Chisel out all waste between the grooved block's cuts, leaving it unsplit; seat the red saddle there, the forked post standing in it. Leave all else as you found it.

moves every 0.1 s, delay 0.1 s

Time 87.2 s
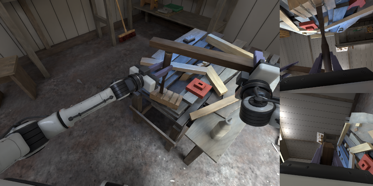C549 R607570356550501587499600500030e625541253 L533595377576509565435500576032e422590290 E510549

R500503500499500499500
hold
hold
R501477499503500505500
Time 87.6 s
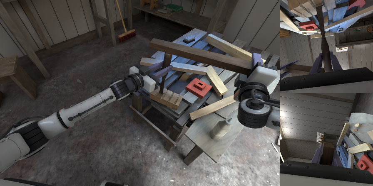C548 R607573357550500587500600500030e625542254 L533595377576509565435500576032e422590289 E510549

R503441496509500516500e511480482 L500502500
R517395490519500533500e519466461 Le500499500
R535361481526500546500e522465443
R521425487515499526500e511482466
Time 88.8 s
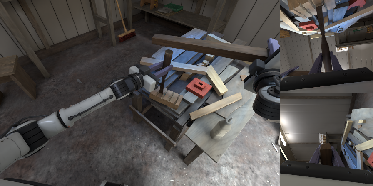C549 R610550354550500587479597512038e630534245 L534594377576509565435500576032e422590290 E510549

R483552509491500485500e493510523
R471646520475501458500e479537555
R481674511471500448500e471552557
R494586499486499473500e485527525
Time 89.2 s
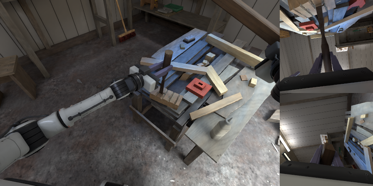C549 R609557355549501587484598508031e629536247 L534595377576509565435500576032e422590290 E510549

R496448498509499515500e509485486
R496423500511499521500e512474482
R493502501498499498500e498499504
R495549503492500487500e491517515
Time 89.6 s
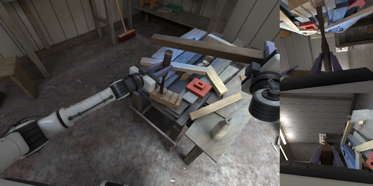C548 R608559355549500587490599506034e628537250 L534594378576509565435500576032e422590290 E510549

R497531501e494512509
R499505500e499501502
hold
hold
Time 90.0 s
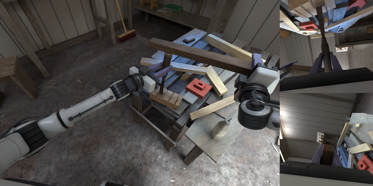C548 R606572356549500587500600500030e626541253 L533595377576509565435500576032e422590290 E510549

R500498500 L500500499
R500485500502499503500 L497494494
R501470499504498508500 L493487488500500500500
R501460499507499513500 L488486481
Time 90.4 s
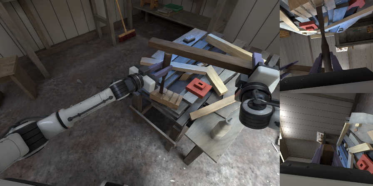C549 R606571356548500587500600500030e626540252 L533594376576510565435500576032e420590289 E510549

R501462499508499515500 L486493478501500499500
R500477499506499511500 L491505486
L499511496
R500500500 L502510503
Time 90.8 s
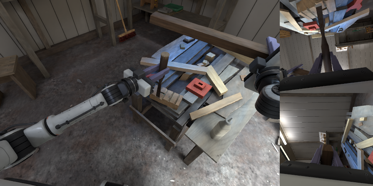C549 R607557355547500588486599508031e629537247 L528592369576509565435500576032e414592284 E510549

L503504505
R500499500501500503500 L504500506
L504500507
L504499506
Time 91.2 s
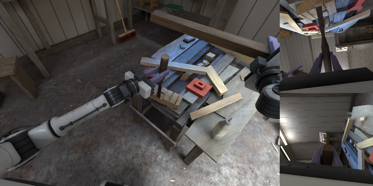C549 R607557355547500588485599508031e629537247 L529595371576509565435500576032e416593284 E510549

L504499505
R500499499501500503500 L502499503
hold
L500499500
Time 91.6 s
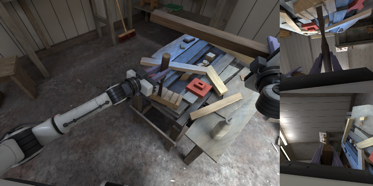C549 R607557355547500588485599508031e629537247 L531595373576509565435500576032e418592286 E510549

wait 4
R499498500
Re499496502
hold
R500499499
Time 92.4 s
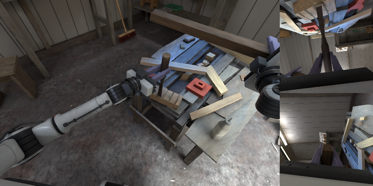C549 R606557355547500588485599508031e629536247 L531595373576509565435500576032e418592286 E510549

hold
L503499506
L510499517500501500500
L515499525500502500500
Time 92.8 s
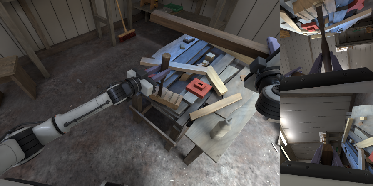C549 R607557355547500588485599508031e629536247 L531596374576509565435500576032e419592286 E510549

L517499528
L517499529
L518500530
R512499501 L516495527
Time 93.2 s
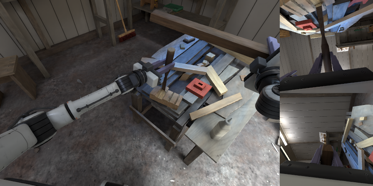C549 R606557355547500588485599508031e629536247 L538596386577509563436500577032e428585296 E510549

R533499502 L513486521500500500500
R537499501 L509484502
R520498500 L505491474
R503498500 L501500459
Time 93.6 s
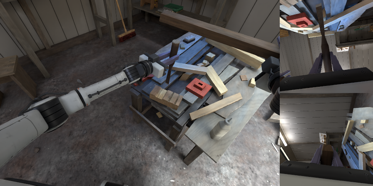C549 R617557356546500589485599508031e631536240 L544592393577509563437500577032e435578302 E510549

L499503462
L499506474
L500510488
L501509497
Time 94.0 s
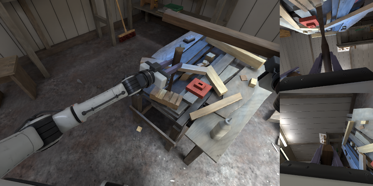C549 R618557356547500588485599508031e632536240 L544593378577509563436500577032e431589292 E510549

L500504499
hold
L500503500
hold
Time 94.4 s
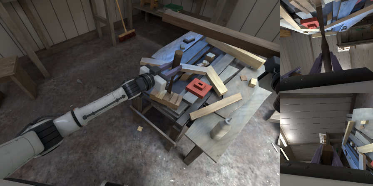C549 R618557356547500588485599508031e632536240 L544595378577508563436500577032e432591291 E510549

hold
R502494498502500505500
R509478495505500510500 L499502500
R533427483514501527500
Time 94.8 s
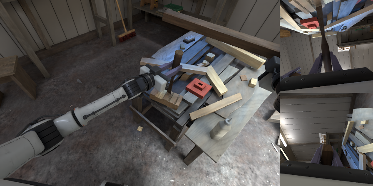C549 R618556355547500588484598509031e632536239 L545595378577508563436500577032e432591291 E510549

R547396475520501537500
R509476493505500511500e502493486 L500502499
R463591520484499474500e491511548
R462657523473500453500e482532569
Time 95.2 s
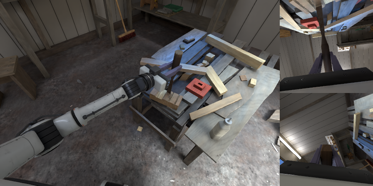C548 R629532350548499588458588524032e635532226 L544595378577508563436500577032e432591292 E510549

R483649507475500454500e479539557
R497530498495500490500e496508510
R502406496514499529500e514472467
R527346484523499546500e519461434
